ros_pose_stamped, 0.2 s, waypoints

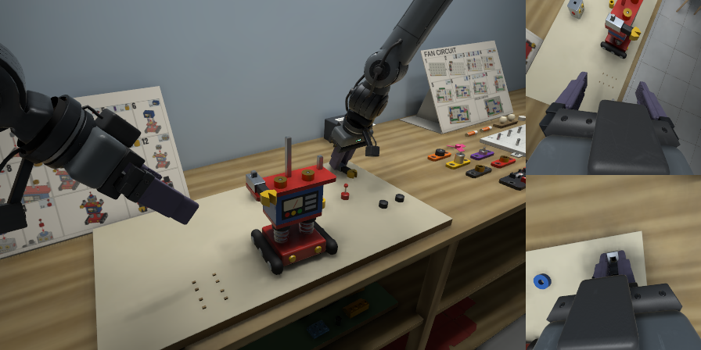R 485 -209 38, 40 8 -92, 19 -98 0, 19. L 146 227 225, 26 -58 -77, -91 -41 0, 90. Base. Camera -219 195 430, 85 -23 -47, -28 -96 -4
right_pose: {position: {x: 0.4848, y: -0.2093, z: 0.0382}, orientation: {x: -0.974, y: -0.093, z: -0.205, w: 0.020}}
right_gripper: {position: 0.0193}
left_pose: {position: {x: 0.1457, y: 0.2270, z: 0.2253}, orientation: {x: 0.792, y: -0.509, z: 0.284, w: 0.184}}
left_gripper: {position: 0.0901}
base: {forward: 0.0000, left: 0.0000, turn_left: 0.000}

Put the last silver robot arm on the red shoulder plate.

right_pose: {position: {x: 0.4847, y: -0.2095, z: 0.0383}, orientation: {x: -0.974, y: -0.093, z: -0.206, w: 0.019}}
right_gripper: {position: 0.0100}
left_pose: {position: {x: 0.1454, y: 0.2269, z: 0.2254}, orientation: {x: 0.792, y: -0.509, z: 0.284, w: 0.184}}
base: {forward: 0.0000, left: -0.0001, turn_left: 0.000}
